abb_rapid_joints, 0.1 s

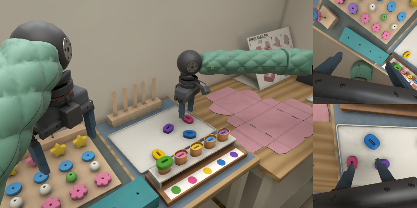R joints 72 54 -73 95 -101 93 44, 826 -376 83, 0 0 -100, 10 100 0, 54. L joints 93 34 -83 90 92 -99 56, 858 124 273, 0 0 -100, 0 -100 0, 110. Torso joints 691. Camera 519 323 601, 45 -71 -54, -85 -53 -1
T_ROB_R: MoveAbsJ [71.6,53.9,-72.7,94.8,-100.9,92.8,44.5], vmax, fine, tool0;
T_ROB_R: g_MoveTo 53.6;
T_ROB_L: MoveAbsJ [93.1,33.9,-82.7,89.6,92.1,-98.8,56.1], vmax, fine, tool0;
T_ROB_L: g_MoveTo 110.0;
Set_torso [690.6];

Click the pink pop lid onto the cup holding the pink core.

T_ROB_R: MoveAbsJ [70.2,54.9,-72.4,91.8,-101.3,91.3,49.9], vmax, fine, tool0;
